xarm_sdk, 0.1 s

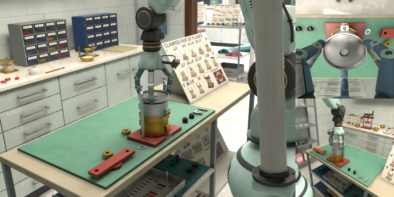R 372 10 162, 1 0 -100, 49 87 0, 98, tips 0 -58 147, 50 27 147, -48 27 147. Base. Camera -246 839 499, 58 -75 -32, -80 -60 -4
arm.set_servo_cartesian([371.8, 10.2, 162.3, 179.8, 0.5, 150.4])
arm.set_gripper_position(584)
arm.move_thumb(0.0, -58.4, 146.8)
arm.move_index(49.8, 27.4, 146.6)
arm.move_middle(-48.1, 27.0, 146.7)
base.move(0.0, 0.0, 0.0)

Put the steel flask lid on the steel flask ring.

arm.set_servo_cartesian([371.0, 10.8, 159.3, 179.8, 0.5, 150.4])
arm.set_gripper_position(495)
arm.move_thumb(0.0, -36.1, 145.1)
arm.move_index(15.9, 11.1, 140.6)
arm.move_middle(-14.3, 10.5, 139.7)
base.move(-0.1, 0.0, 0.0)
